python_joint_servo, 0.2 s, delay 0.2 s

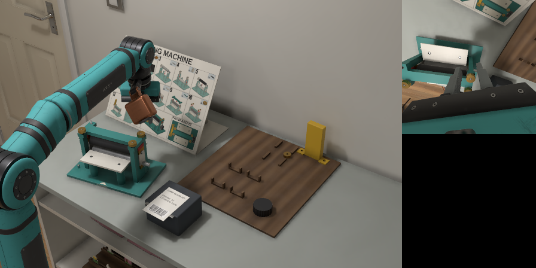R joints 9 -3 94 1 89 157, 619 -87 185, 0 1 -100, 24 -97 -1, 33. Base. Camera -660 -690 1117, 77 26 -58, 29 -96 -3
arm.servo_j([0.158, -0.053, 1.643, 0.009, 1.551, 2.741])
arm.gripper.move(0.033)
base.move(0.000, 0.000, 0.000)

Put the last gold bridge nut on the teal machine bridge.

arm.servo_j([0.322, 0.056, 1.552, -0.001, 1.533, 2.683])
